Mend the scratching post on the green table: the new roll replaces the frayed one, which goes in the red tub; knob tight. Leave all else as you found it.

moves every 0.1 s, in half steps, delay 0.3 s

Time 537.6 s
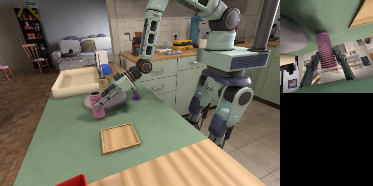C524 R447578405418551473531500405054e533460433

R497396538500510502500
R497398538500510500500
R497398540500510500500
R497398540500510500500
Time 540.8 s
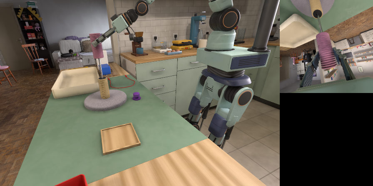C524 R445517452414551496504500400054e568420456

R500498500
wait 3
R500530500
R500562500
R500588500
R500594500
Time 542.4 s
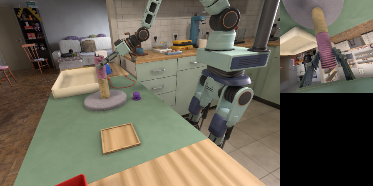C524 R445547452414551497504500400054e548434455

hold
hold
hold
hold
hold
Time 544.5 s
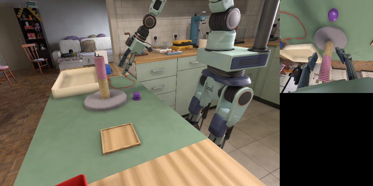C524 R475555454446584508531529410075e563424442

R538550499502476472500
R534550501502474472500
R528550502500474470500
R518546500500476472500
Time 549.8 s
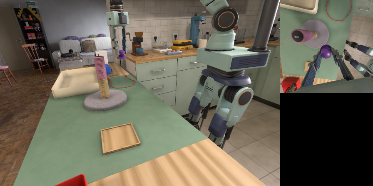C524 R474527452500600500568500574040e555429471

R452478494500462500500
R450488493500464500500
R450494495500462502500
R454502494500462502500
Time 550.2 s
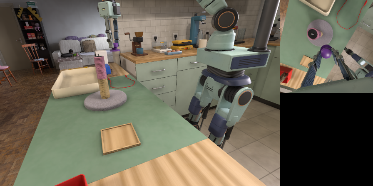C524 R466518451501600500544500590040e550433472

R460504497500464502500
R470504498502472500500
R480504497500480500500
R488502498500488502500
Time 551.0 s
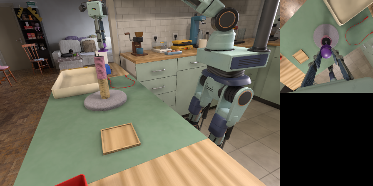C524 R451518450500600500503500600040e537447469

R464502509
R462508509
R469512508
R483512504502500500500
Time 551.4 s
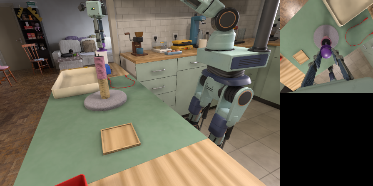C524 R449517450499600500503500600040e536449469

R494514501
R500514500
R500514500
R500510500
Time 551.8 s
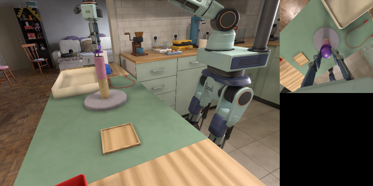C524 R444520452500600500503500600040e530458465

R500504500
hold
hold
R500506500
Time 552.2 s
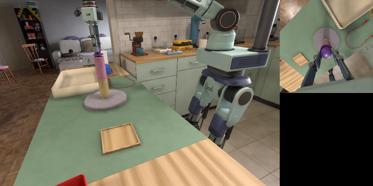C524 R444523452500600500503500600040e530458466

R500510500500508500500
R500508500500546500500
R500504500500588502500
R500504500500608502500
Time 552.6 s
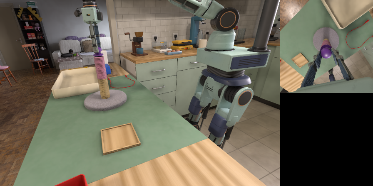C524 R444523452500600500504500600040e530458466

R500504500500612500500
R500504500498612500500
R500504500500610502500
R500504500500614502500
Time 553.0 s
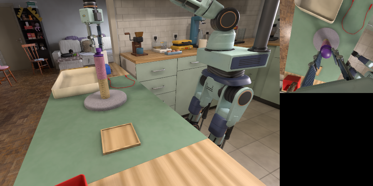C524 R444524452500600500563500577040e531457465

R500504500500614502500
R500502500499612504500
R500502500499610504500
R500502500499612504500
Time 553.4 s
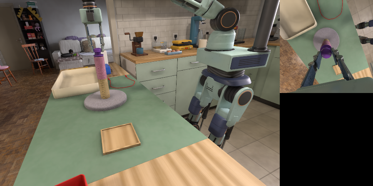C524 R444524452501600500600499505040e530457462

R500502500502610502500
R502502500502610502500
R502502500502612502500
R502502500502610500500
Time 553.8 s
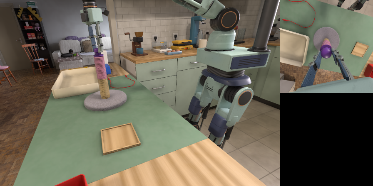C524 R443524452500600499570499429040e531456460

R502502500502614500500
R502502500502614500500
R502502500502610500500
R500502500500610500500
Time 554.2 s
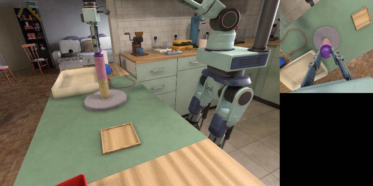C524 R443524452500600499495499400040e531455458

R500502500500614500500
R500502498500612500500
R500502498500610500500
R500502498500612502500
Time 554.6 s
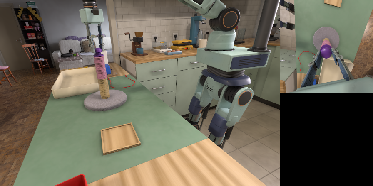C524 R443524452500600500422499437040e532455455

R500502500500612502500
R500502500500614502500
R500502498500610502500
R500502498500612502500
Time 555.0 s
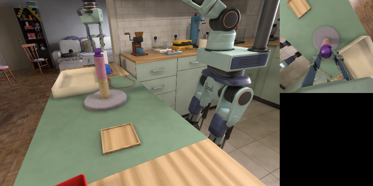C524 R444524452500600500401500516040e531456452

R500502498502606502500
R500502500502566502500
R500502500502524502500
R500502500502504500500
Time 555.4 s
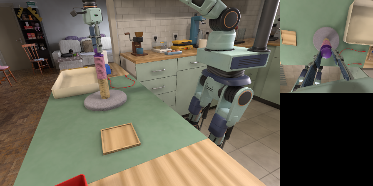C524 R444524452500600499444501583040e531456450

hold
hold
R500502500502500500514
hold
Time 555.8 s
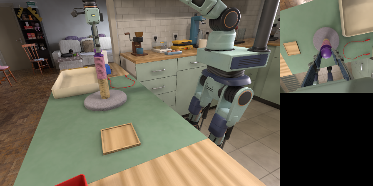C524 R444524452500600499462501593040e531456449

hold
hold
R498498500500492500500
R498498500500452500500
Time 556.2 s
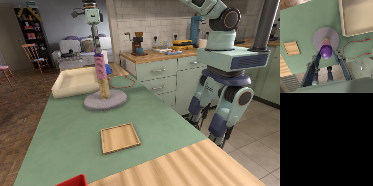C524 R444525452500600500462500593054e531456449

R500500500500412500500
R502500500500394500500
R500500500500388498500
R500500500500386498500
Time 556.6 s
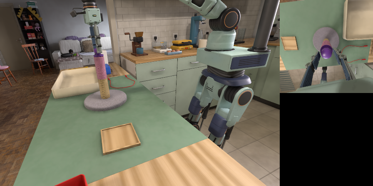C524 R443524452500600500441500581054e531456449

R500500500500388498500
R500498502500390500500
R500500500500388500500
R500502500500388498500
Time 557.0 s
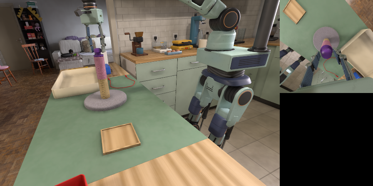C524 R444525452500600500401500511054e531456451

R500500500500390498500
R500500500500388498500
R500500500500388500500
R500502500500388500500
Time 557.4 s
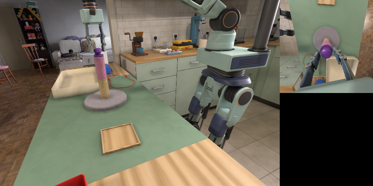C524 R444524452500600500425500434054e531455454

R500500500500388498500
R500500500500388498500
R500500500500390498500
R500500500500390500500
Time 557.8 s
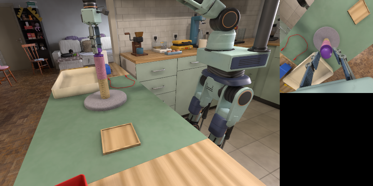C524 R444524452500600500500500400054e531455456

R500500500500388500500
R500500500500388500500
R500500500500386498500
R500500500502388498500
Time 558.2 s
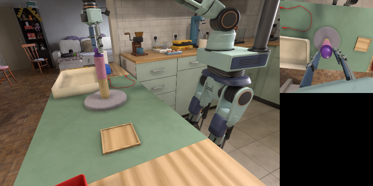C524 R444524452500600500573500432054e531456459

R500500500500398500500
R500500500500436500500
R500500502500476500500
hold
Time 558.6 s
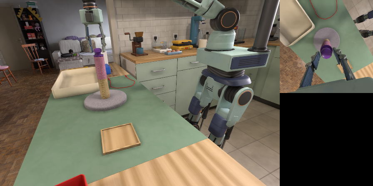C524 R444524452500600500600500509054e531456461

R500500498500500500474
hold
hold
hold
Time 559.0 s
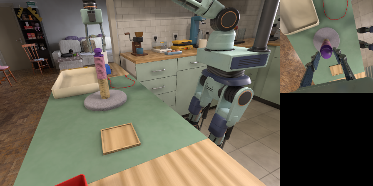C524 R444524452500600500596500528054e531456462

hold
hold
R500500500500508500500
R500500500500546500500
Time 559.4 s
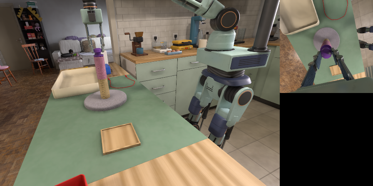C524 R444524452500600500596500528040e531456462

R500500500500588500500
R500500500500610502500
R500500500500614502500
R500500500500610502500e503496496
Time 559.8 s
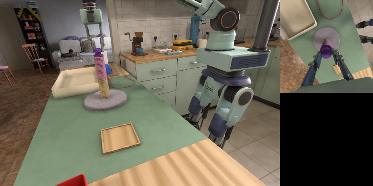C524 R444524452500600500600500505040e531456461

R500500500500610502500
R500500500500612502500
R500500500502610502500
R502500500502612500500
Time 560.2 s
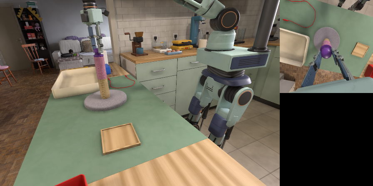C524 R443524452500600500570500429040e531456460

R502500500500612500500
R502500500500612502500
R502500500500612502500
R500500500500610500500
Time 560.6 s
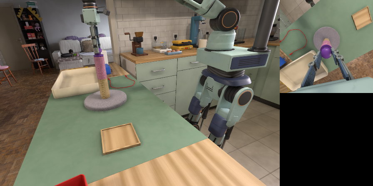C524 R443524452500600500495500400040e531456457

R500500500500612500500
R500500500500610502500
R500500500500612502500
R500500498500612502500
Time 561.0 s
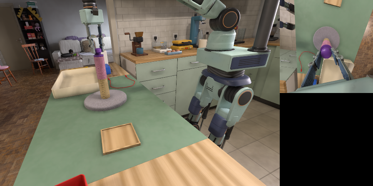C524 R443525452500600500422500437040e531456455

R500500498500612502500
R500500500500610502500
R500500500500614502500
R500500500501614504500
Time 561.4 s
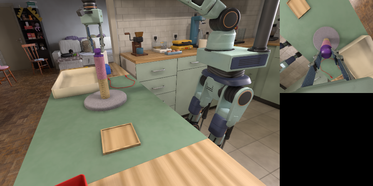C524 R444525452501600500401501515040e531456452

R500500498502604502500
R500500500502564502500
hold
R500498500502504500500
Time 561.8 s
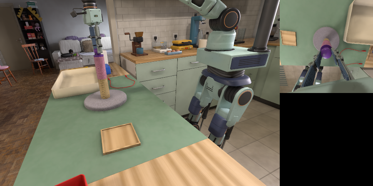C524 R444525452500600499445501584040e531456450

hold
hold
R500498500502500502514
hold
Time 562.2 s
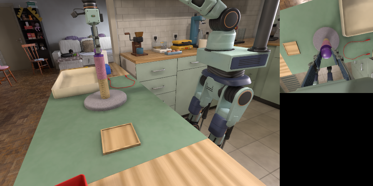C524 R444525452500600499462501593040e531456449

hold
hold
R500502500500492500500
R500500500500452498500
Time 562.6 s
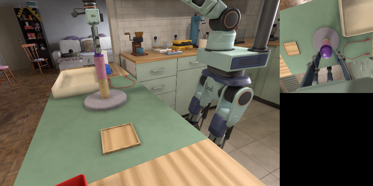C524 R444525452500600500462500593054e532456449

R500500500500412498500
R500500500500394498500
R500500500500390498500
R500500500500388500500
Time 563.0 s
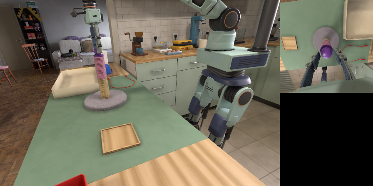C524 R444525452500600500441500581054e531456449

R500502500500388500500
R500500500500388498500
R500500500500386498500
R500500502500390498500
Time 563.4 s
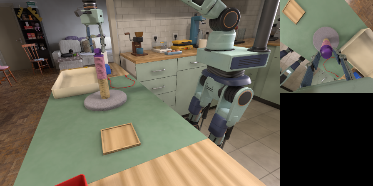C524 R444525452500600500401500512054e532455451

R500498500500388498500
R500500498500388498500
R500502500500388498500
R500500502500390500500
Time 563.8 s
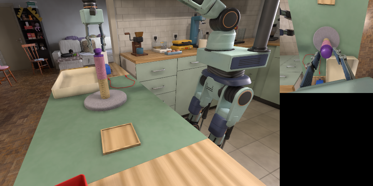C524 R444524452500600500425500434054e531455454

R500500500500390500500
R500500500500388498500
R500500500500388498500
R500502500500388498500
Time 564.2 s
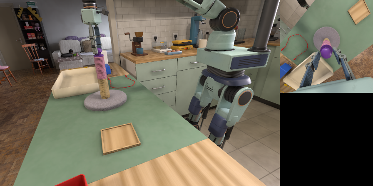C524 R444524452500600500499500400054e531455456

R500500500500390500500
R500500498500388500500
R500500500500388498500
R500500500500390498500
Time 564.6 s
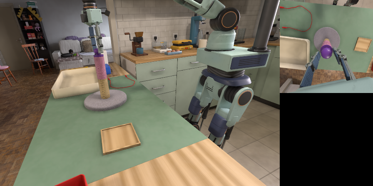C524 R444525452500600500573500432054e531456459

R500500500500394500500
R500500500500436500500
R500498500500476500500
hold
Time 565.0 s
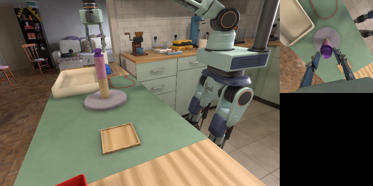C524 R443525452500600500600500509054e531456461

R500500500500500500474
hold
hold
hold
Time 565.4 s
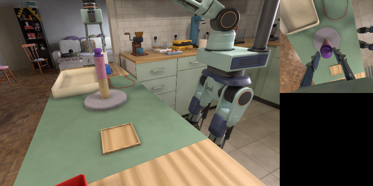C524 R444524452500600500596500528054e531456462

hold
hold
R500500500500508500500
R500500500500548500500
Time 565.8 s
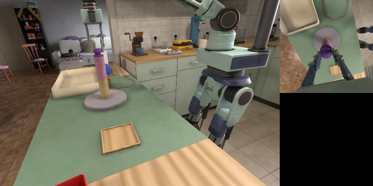C524 R444524452500600500596500528040e531456462

R500502500500588500500
R500502500500608502500
R500502500500612502500
R500502500500612502500e501496494
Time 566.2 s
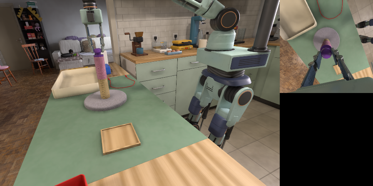C524 R444524452500600500600500505040e531456462

R500502500502612502500
R500500500502610502500
R500500500500610502500
R500500500500612502500
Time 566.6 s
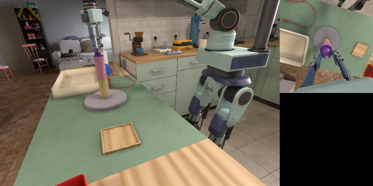C524 R444524452500600500570500429040e531456460

R500500500500610500500
R500500500500610500500
R500500500500610502500
R500500500500610502500
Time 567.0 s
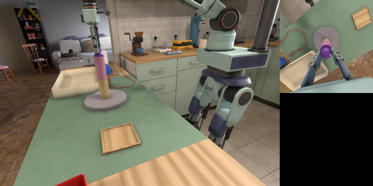C524 R444525452500600500494500400040e531455457

R500500500500612502500
R500500500500614502500
R500500500500612502500
R500500500500610502500
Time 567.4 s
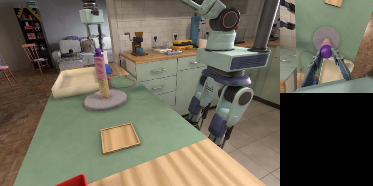C524 R444525452500600500423500437040e531456454

R500500500500610502500
R500500500502612502500
R500500500501614504500
R500500500501612504500
